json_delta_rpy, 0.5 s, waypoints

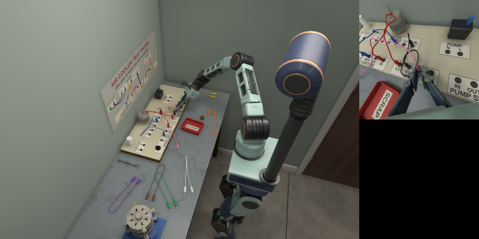R 525 -372 67, 52 30 -80, 49 -87 -1, 11. Base. Camera 89 813 1245, 24 -65 -72, -95 -32 -2

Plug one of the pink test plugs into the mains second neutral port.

{"arm": {"position": {"x": -2.6, "y": -2.1, "z": -18.6}, "rotation": {"roll": -0.4, "pitch": 0.2, "yaw": 0.0}, "grip": 0.00}, "base": {"forward": 0.0, "left": 0.1, "turn_left": 0.0}}
